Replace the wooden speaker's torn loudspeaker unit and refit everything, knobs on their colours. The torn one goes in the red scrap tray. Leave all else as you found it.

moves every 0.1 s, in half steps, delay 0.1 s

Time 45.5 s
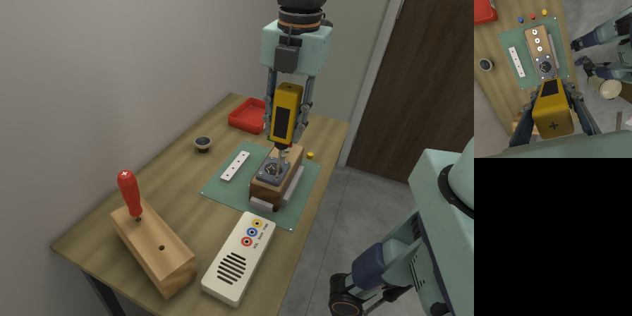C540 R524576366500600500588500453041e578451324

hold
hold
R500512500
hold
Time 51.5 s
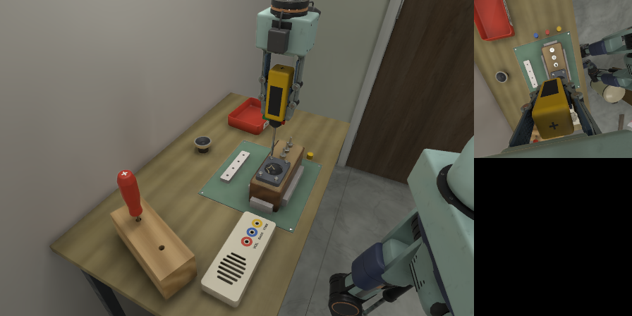C540 R523576385500600500588500453041e566455328

hold
hold
R500508500
R500510500
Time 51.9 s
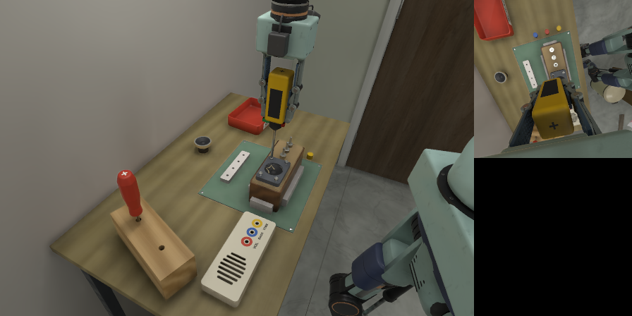C540 R523577385500600500588500453041e565455328

hold
R500512500
hold
R500512500
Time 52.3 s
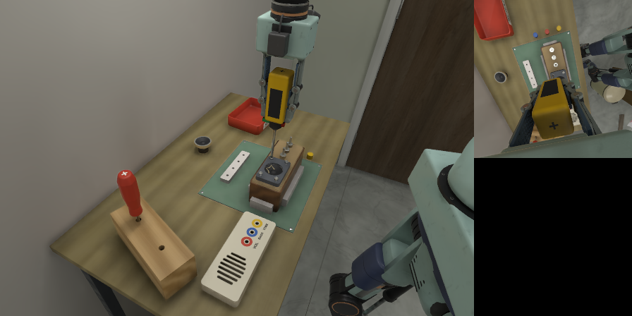C540 R523577385500600500588500453041e565455329

hold
R500512500
hold
R500512500
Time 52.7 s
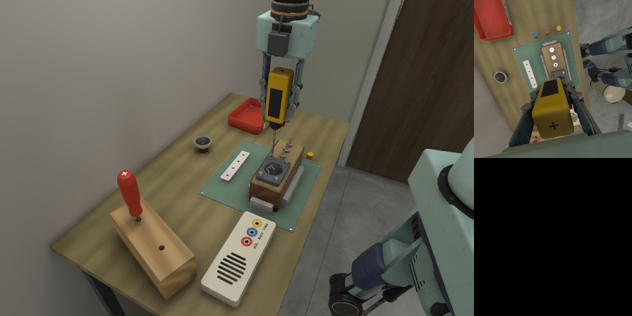C540 R523577385500600500588500453041e565455329

hold
R500512500
hold
R500512500
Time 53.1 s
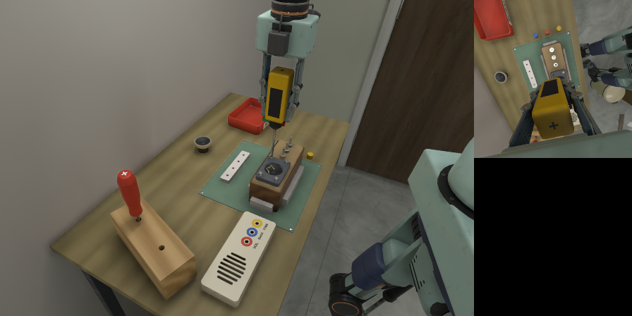C540 R523576385500600500588500453041e565455328

hold
hold
R500512500
hold
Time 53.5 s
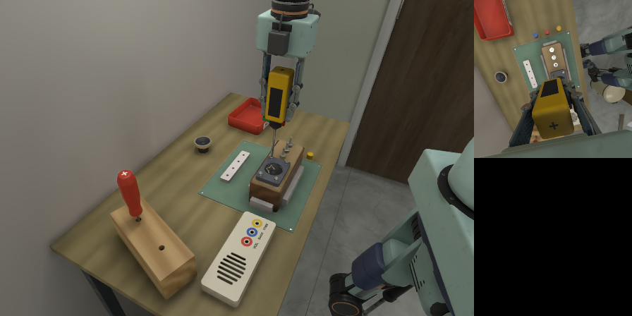C540 R524576385500600500588500453041e565455328

hold
hold
hold
hold
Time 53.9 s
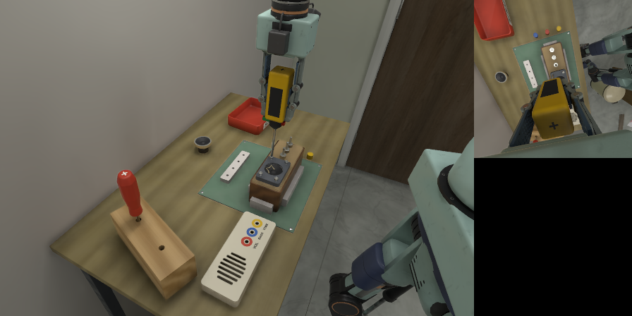C540 R523576385500600500588500453041e566455328

hold
hold
R500496500
R498478499500504500500
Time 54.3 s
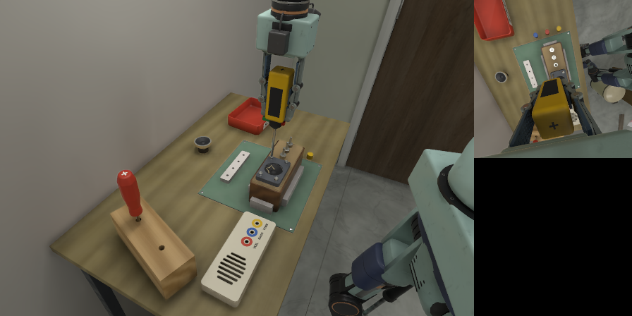C540 R523576385500600500588500453041e566455328

R492462490500516500500
R484458480500526500500
R472466470500532500500
R465476462500534500500
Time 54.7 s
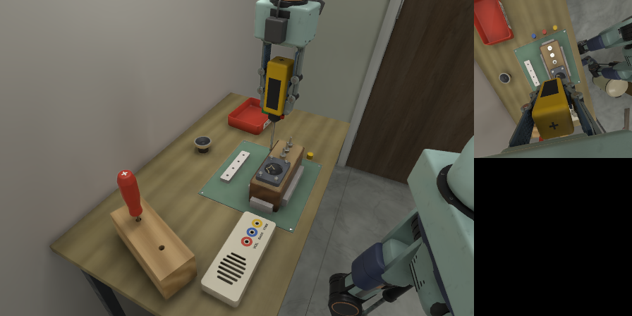C540 R522570383500600500583500444041e570453327

R463486459500534500500
R461492457500536500500
R461496457500536500500
R461498457500534500500
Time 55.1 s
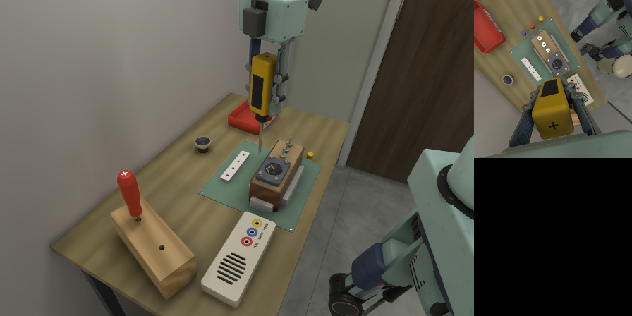C540 R513566373500600500562500422041e570453323

R460498455499534502500
R460498455499536502500e482506476
R462498456500534500500
R461498457500534500500
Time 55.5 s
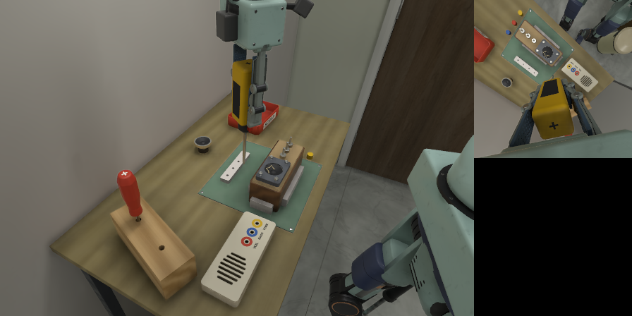C540 R504566363500600500540500408041e566454318

R459498456500536500500
R461500457499536502500
R459498456501534503500
R462498456500534500500
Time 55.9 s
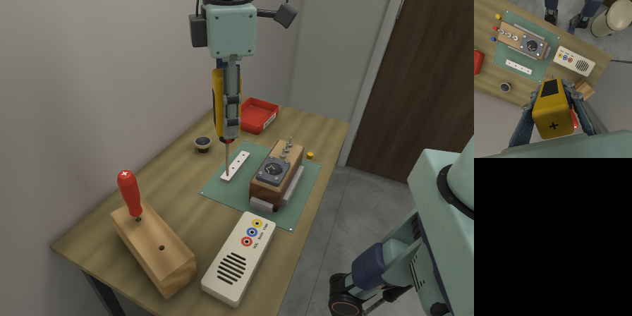C540 R496566355500600500517500401041e563456314

R462498456500534500500
R461500457499536502500
R461498457499536502500
R461498457500534500500
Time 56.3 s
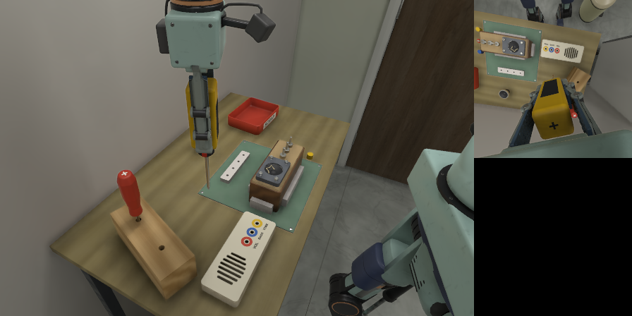C540 R488566345500600500490500400041e558458309

R461498457500534500500
R460500455500534500500
R461502457501534503500e477522466
R463506459499534502500
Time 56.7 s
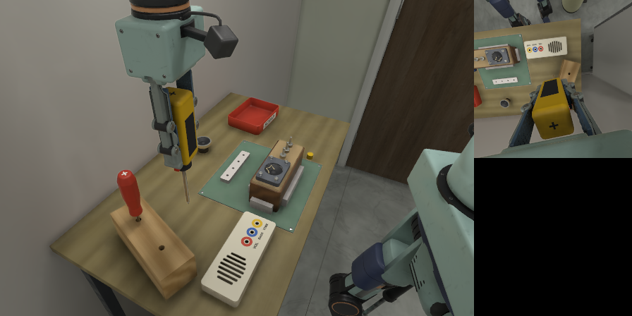C540 R478565334500600500462500408041e552463301

R463512459500536500500
R465522462500536500500
R472534470499534502500
R479540477501532503500
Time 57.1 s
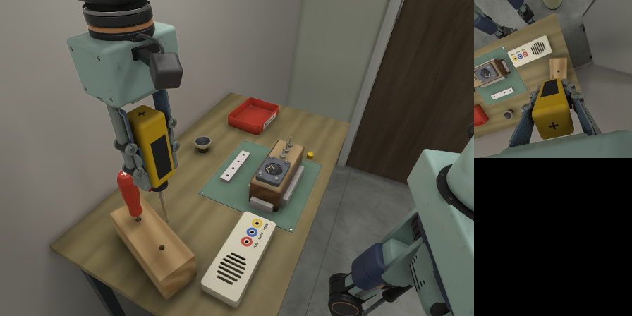C540 R471568326501600500441500419041e547468296

R489538488502524501500
R496530495500516500500
R500516500
hold
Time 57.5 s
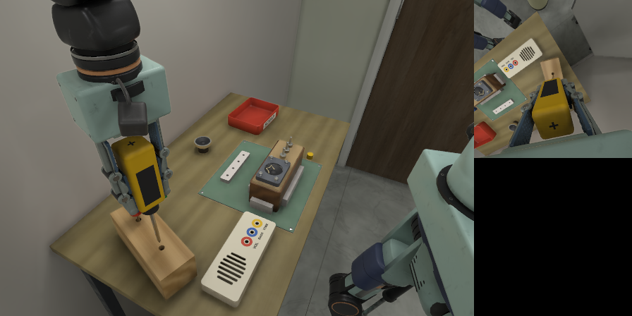C540 R468577323500600500427500432041e542473292

hold
hold
R502510501
R502524501
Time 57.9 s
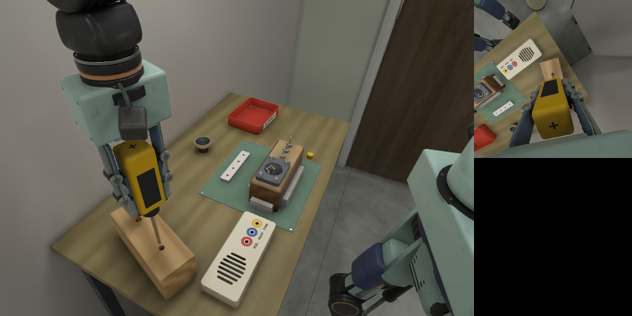C540 R468578323500600500426500432041e542473292

R502540501
R500548500
R500558500
R500562500e476526489
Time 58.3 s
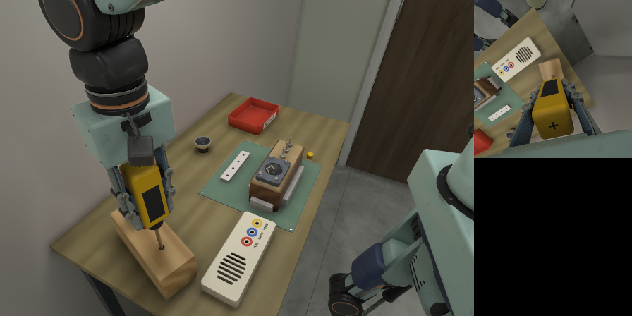C540 R468587323500600500426500432041e539476292

R501548498
R501530498
R500512500
R500502500
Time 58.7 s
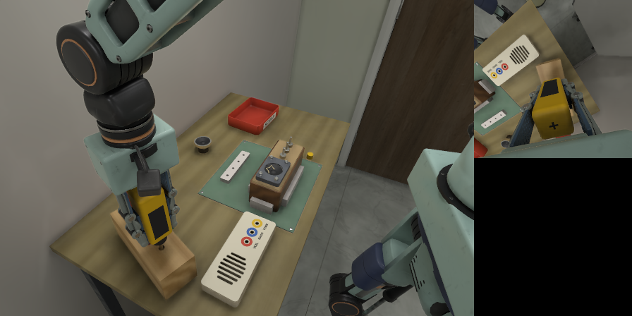C540 R468596323500600500426500432041e535480290

hold
hold
R500502500500502500523
hold
hold
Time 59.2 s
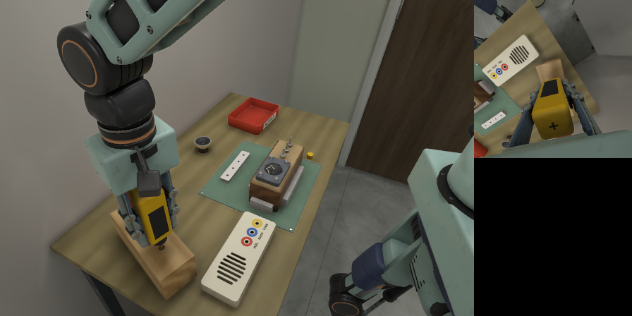C540 R468597323500600500426500433047e535480290

hold
hold
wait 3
R500502500492498509524
R500508500485498516500
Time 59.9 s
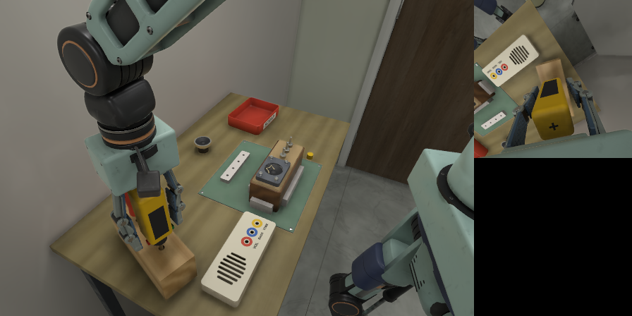C540 R468597323500600500426500433065e535480290

R499510502485500516500
R495510497487500516500
hold
R500502500498500503500
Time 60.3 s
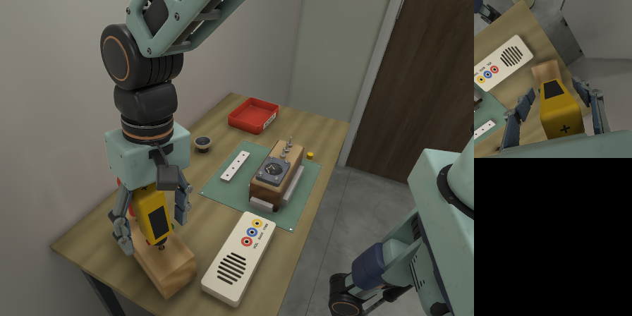C540 R467599323488599490427485433089e536476298

hold
R500500500500500500470
hold
hold
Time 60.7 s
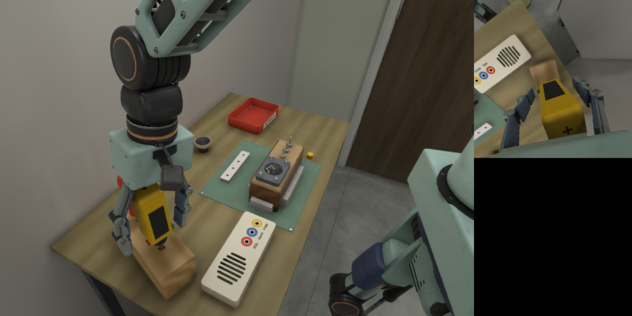C540 R467599323487598489428483433088e537475299

hold
hold
hold
hold
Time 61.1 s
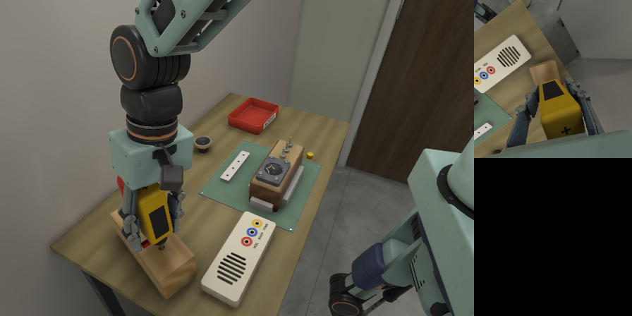C540 R467599323487599489428483433059e537475299

hold
R500480500498500499518
R500454500
R500426500
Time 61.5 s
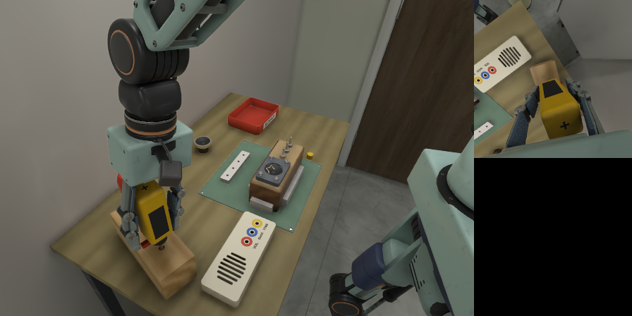C540 R467596323487598488428483433064e537474299

R500408500
R498396499e547466498
R500398500500498500500
R504418505503486499500
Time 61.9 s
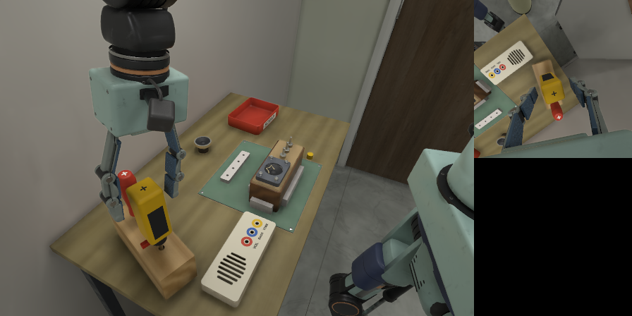C540 R467575323487598488428482433077e546467299

R513440513503474499500
R525464524503466499500
R536480533503464499500
R541496536503466499500
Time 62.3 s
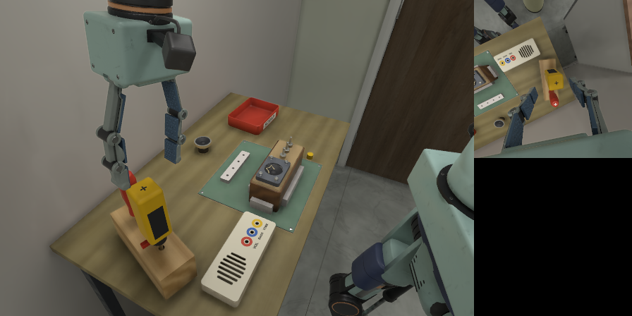C540 R473563328489599488445484418077e555461305

R541506539504466501500
R541512539504466501500
R542516538503464499500
R542520538503464499500
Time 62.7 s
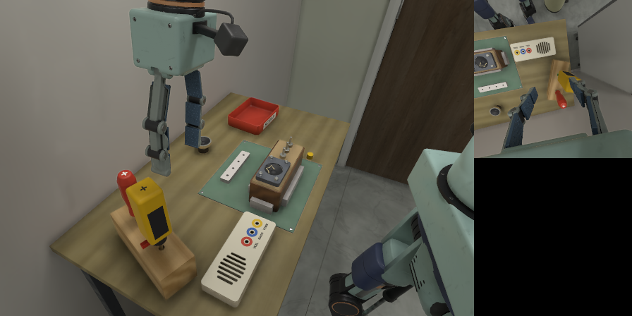C540 R482566336492599488469486406077e558458310

R540522538504466501500
R541522536504466501500
R541524536504466498500e501500510
R538526537504466498500e499500509
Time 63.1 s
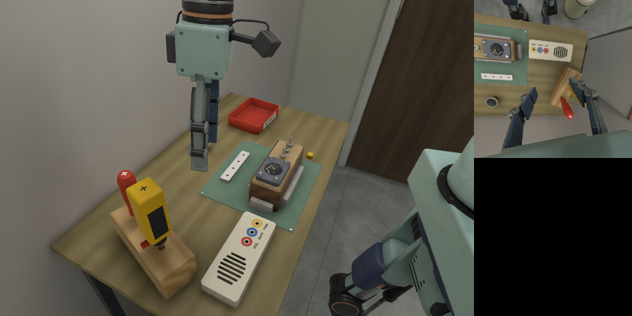C540 R490570343494599489491489401077e560457313

R538526537504466501500e501498513
R539526535504464501500
R539526535504466501500
R537528534504466501500
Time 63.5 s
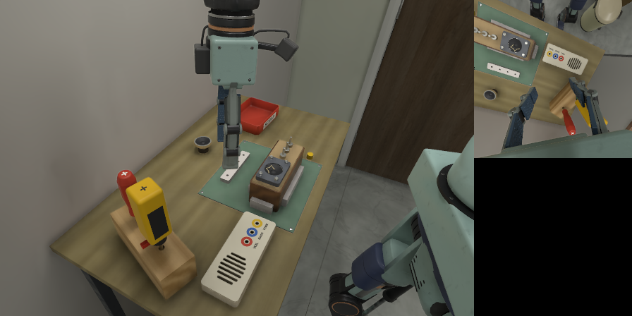C540 R498576351497600491518492402077e560457316

R537526534503466499500
R539528535503466499500
R539530535504464501500
R537530534504464501500
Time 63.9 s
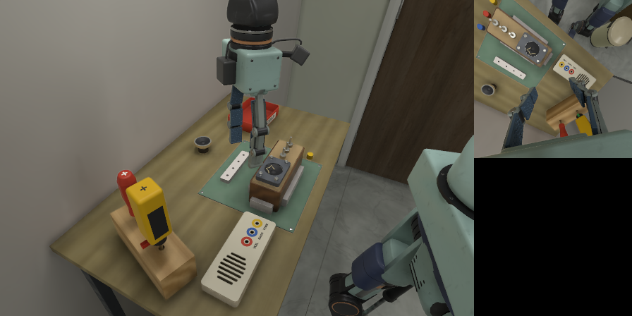C540 R506582359498600493543494410077e560457320

R536528533504466501500
R536530533504466501500
R536532533504466501500
R536534533503466499500
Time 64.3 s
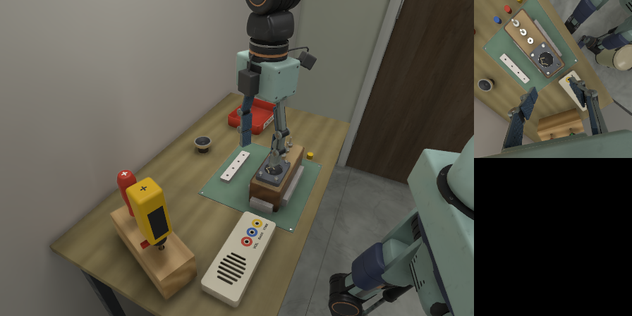C540 R514589366499600496565497424077e559457324

R534536532503466499500
R532538528504466501500
R527536525504468501500
R519532518503474499500
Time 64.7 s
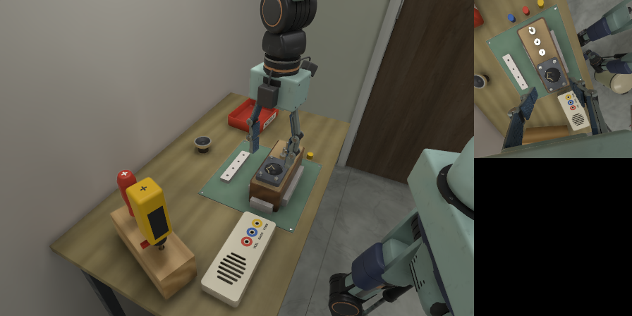C540 R522597373500600499582499443077e556459330

R511526509503482499500e485510509
R503514502e490506501
Re497502498
R500500500500500500500
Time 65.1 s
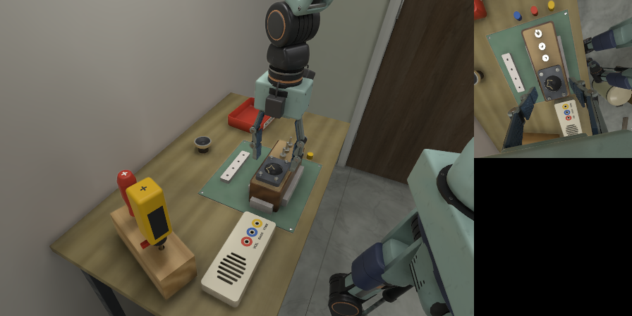C540 R524601375500600500588500453077e553461333

hold
R500502500
R500512500
R502524501
R502530501
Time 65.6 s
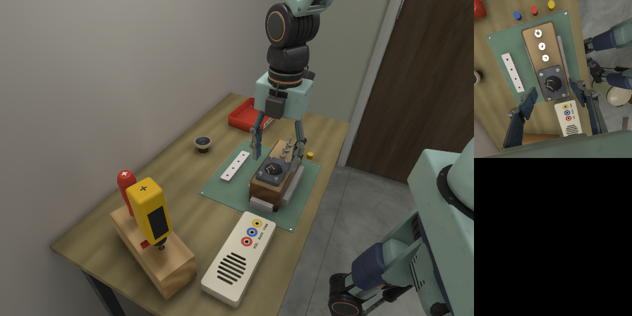C540 R524602375500600500588500453077e553461333

R500526500
R500514500
hold
hold
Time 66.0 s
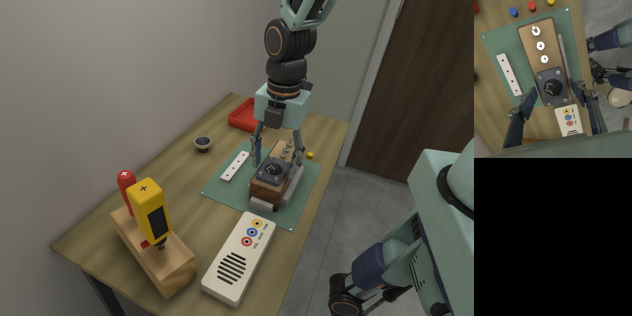C540 R524608375500600500588500453077e549464336

R500500500499500502468
hold
hold
hold
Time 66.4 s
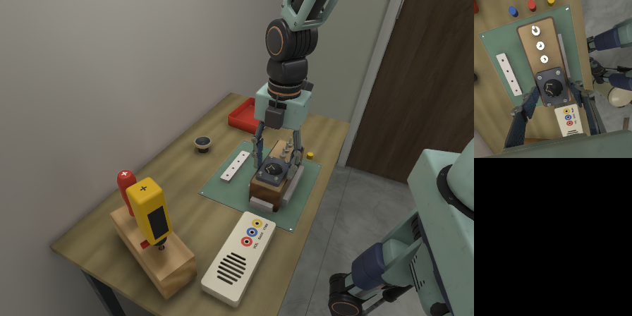C540 R524608375500600500588500453063e550464336

hold
hold
hold
hold
R500492500
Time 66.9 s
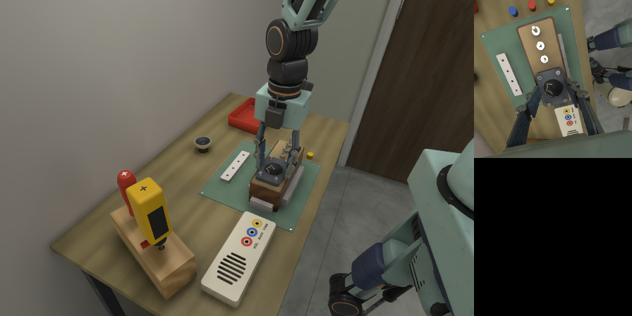C540 R524608375500600500588500453057e550464337

R500484500
R500478500
R500478500
R500486500
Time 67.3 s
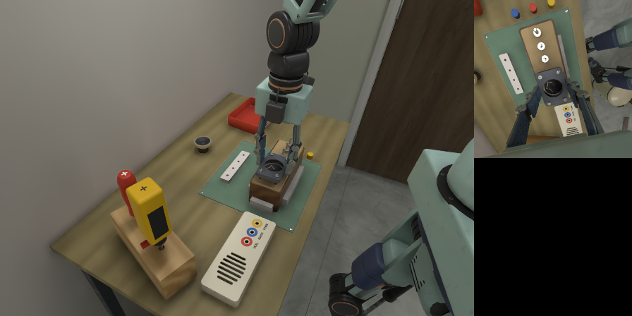C540 R524604375500600500588500453057e552462335

hold
hold
hold
R488488492
R472478484
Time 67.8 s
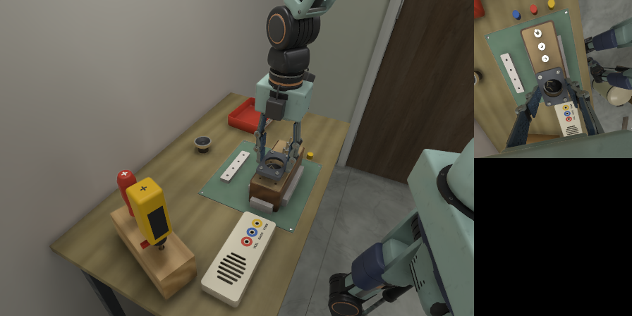C540 R524603375500600500588500453057e553461334

R448482470
R428492460e474510463
R419500456501500498500
R414506453
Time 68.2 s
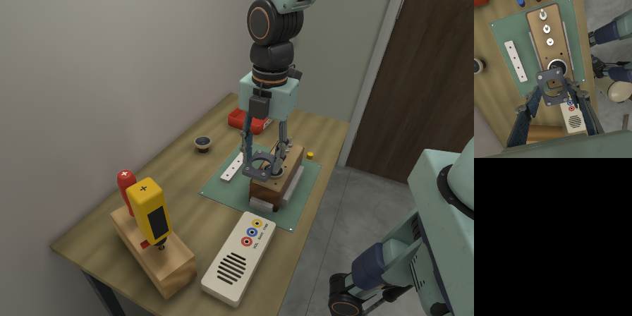C540 R513600369500600500588500453057e551462329

R418520453
R423536456
R439558465
R456572473
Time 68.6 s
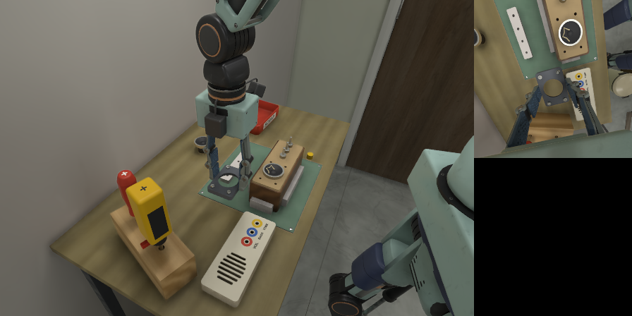C540 R495604359501600500588499453057e540469323

R472576484
R486570493
R494552498
R500536500e481522507
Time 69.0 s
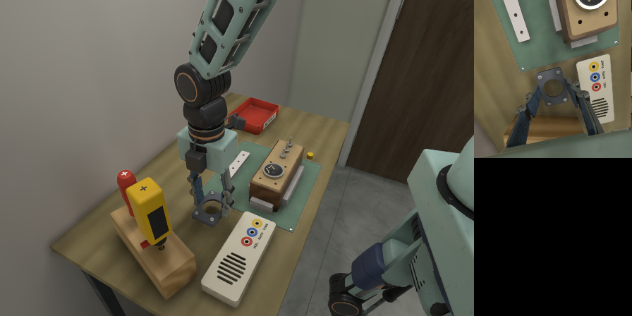C540 R488621355501600500588499453057e528481325

R500524500e487514501
R500516500
R500510500
hold
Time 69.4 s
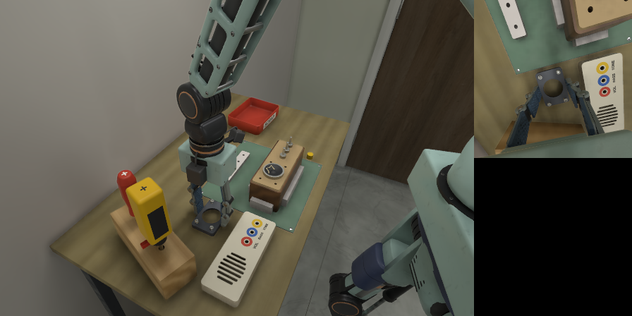C540 R488626355500600500588500453057e526483325

hold
R502504501500500500517
hold
R502502501
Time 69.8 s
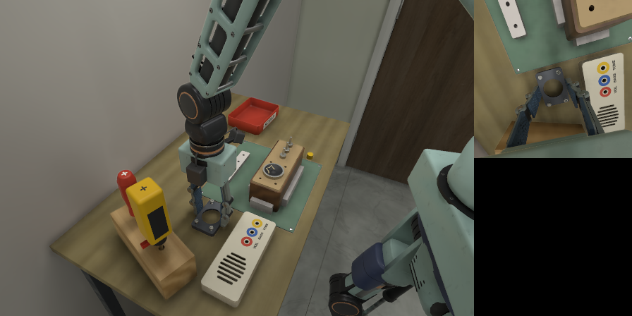C540 R488626355500600500588500453059e526483325

hold
hold
hold
R500480500
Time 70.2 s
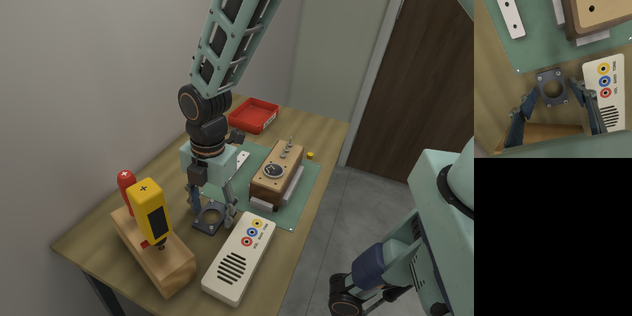C540 R488626355500600500588500453074e526483326

R502458501500500500493
R513436506
R526422515
R548426529
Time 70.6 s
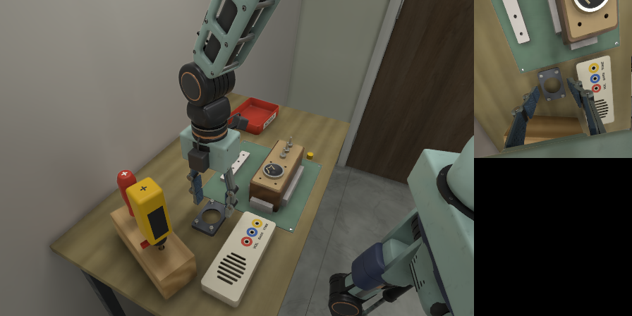C540 R490616356500600500588500453067e530477324

R568440538e558452507
R580458546
R588474548
R590484552
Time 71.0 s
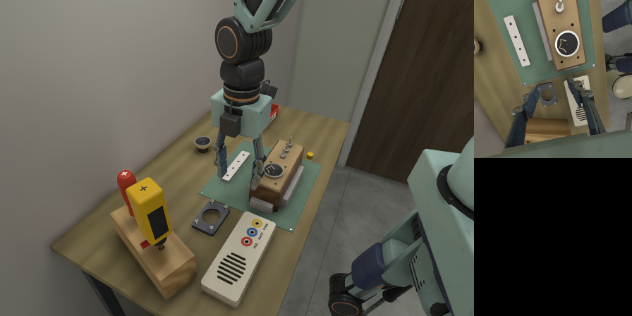C540 R508603366499600500588501453067e546464328

R585490549
R568498538
R546504525
R523504513
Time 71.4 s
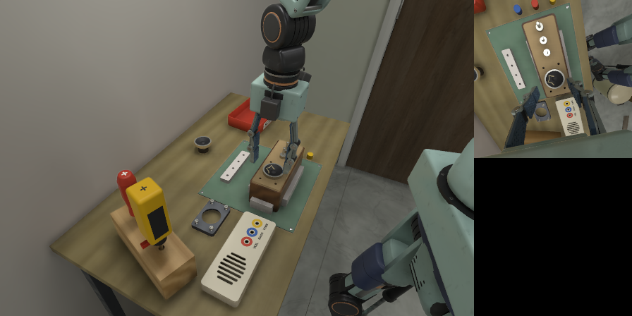C540 R522602374499600499588500453067e553461333

hold
hold
hold
R500512500
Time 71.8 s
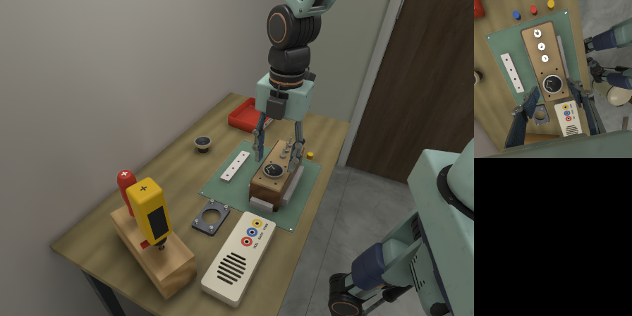C540 R524602375500600500588500453067e553461334

R500522500
R500524500
R500522500
R500514500
